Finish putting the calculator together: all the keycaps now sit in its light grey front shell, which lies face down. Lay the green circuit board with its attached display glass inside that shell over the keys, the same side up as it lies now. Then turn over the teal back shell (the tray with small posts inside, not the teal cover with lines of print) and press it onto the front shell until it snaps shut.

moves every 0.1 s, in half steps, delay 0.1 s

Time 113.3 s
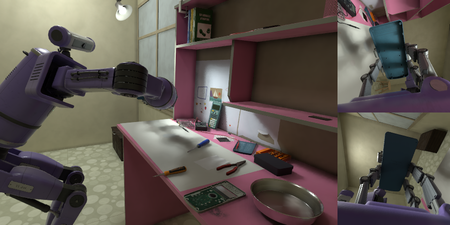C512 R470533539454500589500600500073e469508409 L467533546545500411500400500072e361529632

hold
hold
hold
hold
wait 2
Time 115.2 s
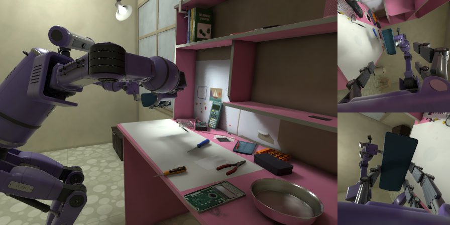C512 R482537508459546579522589460072e456496395 L451531567545500411500400499110e342519633

R531512419461498480500 L483498517
R531512419461500480500
R528510420462500478500
R528510420460498477500
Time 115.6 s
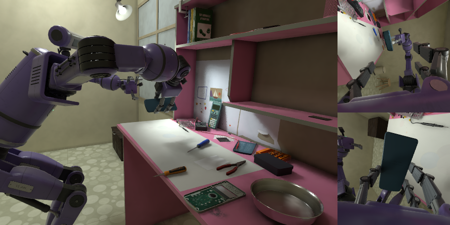C512 R488540490468572561534569436072e451493391 L448531570545500411500400500110e338515633

R529510419461498480500
R528510416465498481500
R528510411468498483500
R527510404473500487500
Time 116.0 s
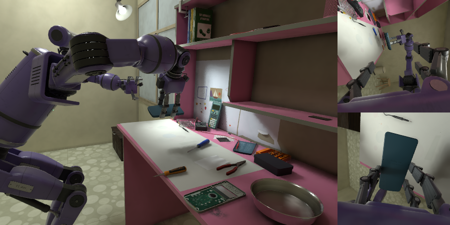C512 R494542471480590539544544421072e447491389 L448531570545500411500400500110e338515633

R527512400478500490500
R526512397482498492500e471502478
R524512396484498492500
R525512399485498491500
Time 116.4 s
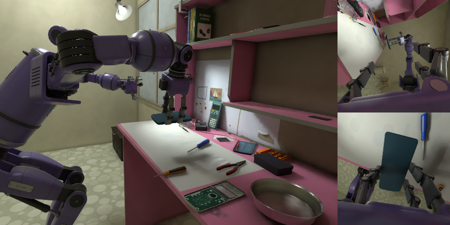C512 R500544449487596525547528416072e441490385 L448531570545500411500400500110e338515633

R526512397483500490500
R526510397482500492500
R524512396484500492500
R526512397485500491500e479500488
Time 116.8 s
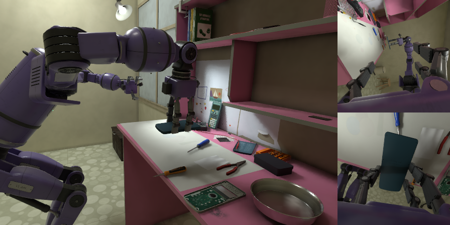C512 R506547426493599513548514413072e435489381 L448531570545500411500400500110e338515633

R525512399485498491500e481502489
R523514398486498491500e484498492
R522522400487500494500e487500494
R520526404
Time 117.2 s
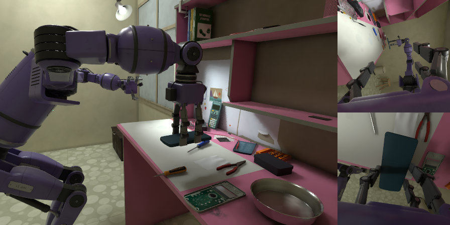C512 R511550403499600502549503413072e431489379 L448531570545500411500400500110e338515633

R518530405
R515534406
R517534411
R518534414
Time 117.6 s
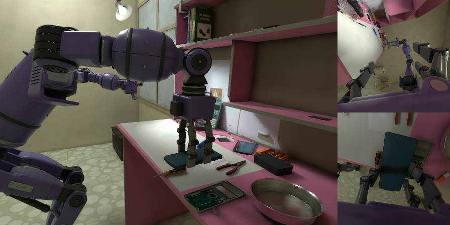C512 R515557382499600501549501413072e431489379 L448531570545500411500400500110e338515633

R518530423
R518524438
R516516457
R514510475
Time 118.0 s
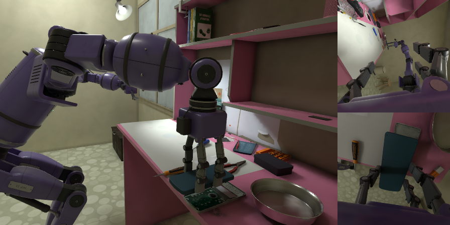C512 R518563366499600501549501413072e436491381 L448531570545500411500400500110e338515633

R508506488
R504502495498500499500
hold
hold
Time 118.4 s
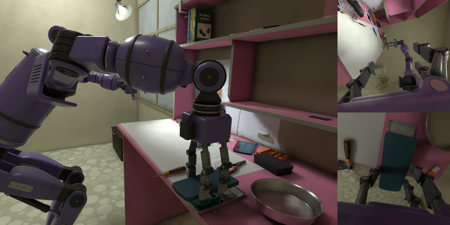C512 R520564363500600500549500413072e438492382 L448531570545500411500400500110e338515633

R505504504
R510508507
R519512511
R524516515
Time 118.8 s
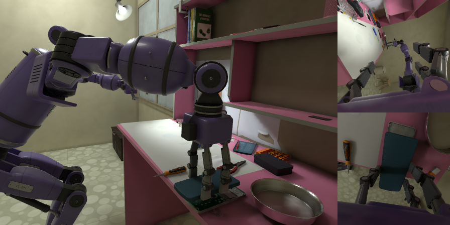C512 R521565364500600500549500413072e439492383 L448531570545500411500400500110e338515633

R524518515
R523518513
R515516509
R510514507
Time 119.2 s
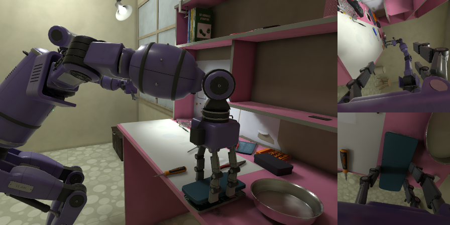C512 R526569368500600500549500413072e445494386 L448531570545500411500400500110e338515633

R505512503
R504510502
R502506501
R500504500
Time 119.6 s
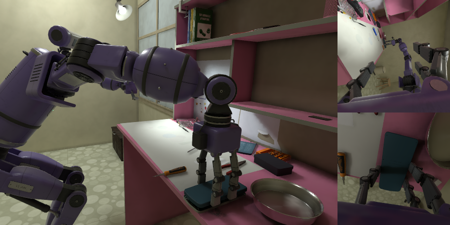C512 R528572368500600500549500413072e447495387 L448531570545500411500400500110e338515633

hold
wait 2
R499500502
R497502501
hold
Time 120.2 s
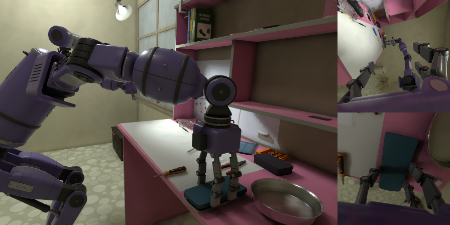C512 R527572368500600500549500413072e447495387 L448531570545500411500400500110e338515633

R500502500
hold
hold
hold
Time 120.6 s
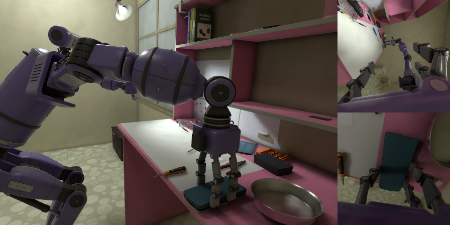C512 R527573368500600500549500413072e447495387 L448531570545500411500400500110e338515633

R500502500
R500504500
R500504500
R500504500
R500504500
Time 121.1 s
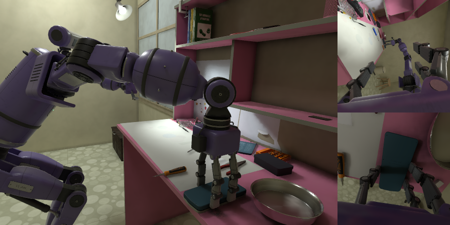C512 R527573368500600500549500413072e447495387 L448531570545500411500400500110e338515633

R501504498
hold
hold
R500502500
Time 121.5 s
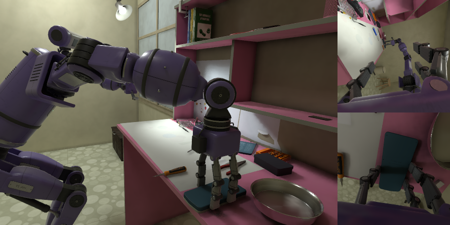C512 R527574368500600500549500413072e447495387 L448531570545500411500400500110e338515633

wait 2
R500504500
R500508500
R500510500
R500514500
R500516500
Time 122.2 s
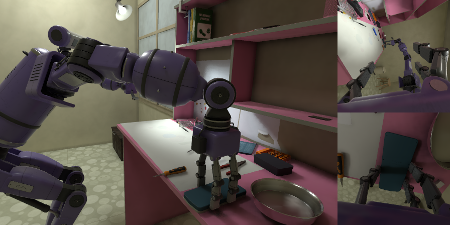C512 R527574368500600501549500413072e447495388 L448531570545500411500400500110e338515633

R500518500
R500520500
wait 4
R500524500
R500526500
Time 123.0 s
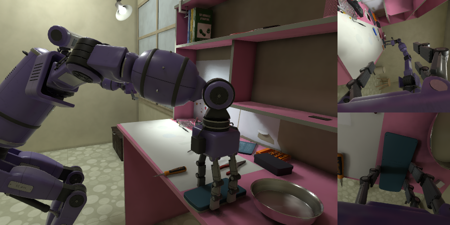C512 R527574368501600501548500413072e447495387 L448531570545500411500400500110e338515633

R500530500
R500532500
hold
hold
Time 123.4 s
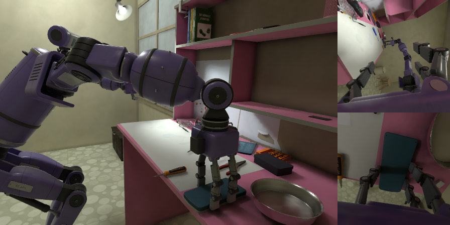C512 R527574368502600500548499412072e446495387 L448531571545500411500400500110e338515633

hold
R500524500
R500520500
R500514500
R500508500
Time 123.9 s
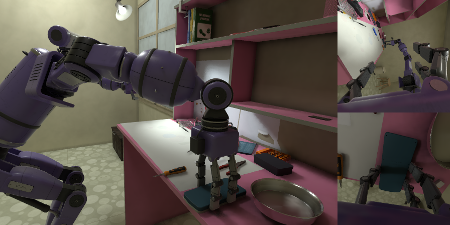C512 R527574368502600500548499412072e446495387 L448531570545500411500400500110e338515633

R500504500 L503500499
R500500500
R500498500
R499496502
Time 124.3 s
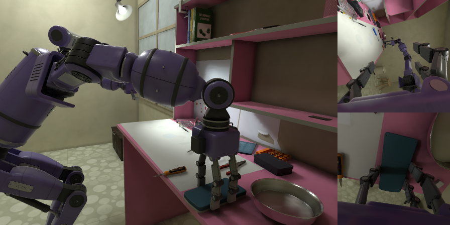C512 R527574368501600500549500413072e446495387 L448531570545500411500400500110e338515633

R499494502
R500492500
R501492498
R500492500
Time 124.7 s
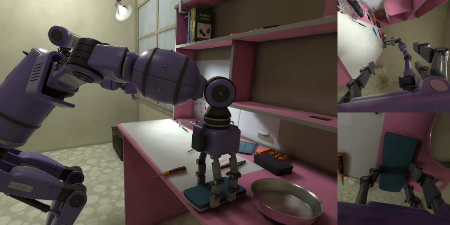C512 R527573368500600500549500413072e447495387 L448531570545500411500400500110e338515633

hold
hold
hold
R500494500
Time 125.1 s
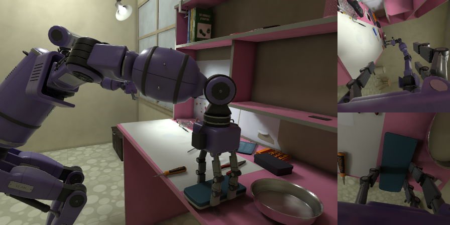C512 R527572368500600500549500413072e446495387 L448531570545500411500400500110e338515633

R499486502
R500474509
R501468518
R498466537
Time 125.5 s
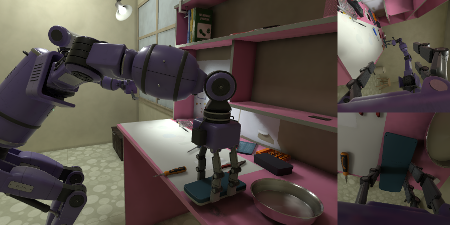C512 R527568369500600500549500413072e446494387 L448531570545500411500400500110e338515633

R499466559
R498466576500502500500
R500468586
R500474590
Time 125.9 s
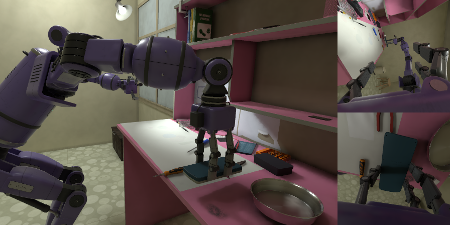C512 R527561381500600499548499412072e443492385 L448531570545500411500400500110e338515633

R501482593
R501488598
R501494602
R500498604
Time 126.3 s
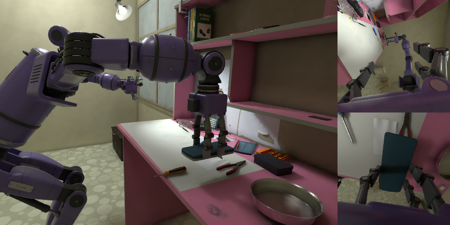C512 R527556402500600499548499412072e444492386 L448531570545500411500400500110e338515633

R501498602
R501498602
R500498604e537502535
R502500605
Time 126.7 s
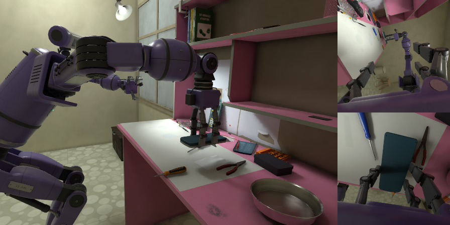C512 R527556425500600499548499412072e450493391 L448531570545500411500400500110e338515633

R504496610502500501500
R505500604
R509502599
R512504598
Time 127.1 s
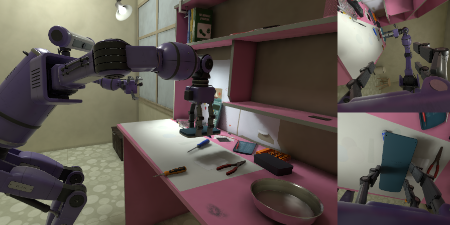C512 R528555448499600499548500412072e459494400 L448531570545500411500400500110e338515633

R514504597
R514504597
R515506595e539500569
R517510587
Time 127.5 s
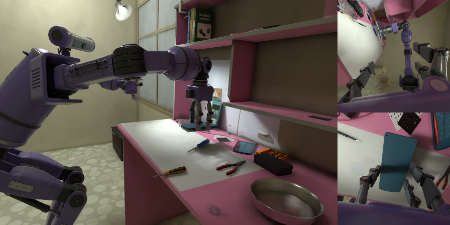C512 R531556470499600500548500412072e469495413 L448531570545500411500400500110e338515633

R519514577
R526522563
R529526551
R526528539
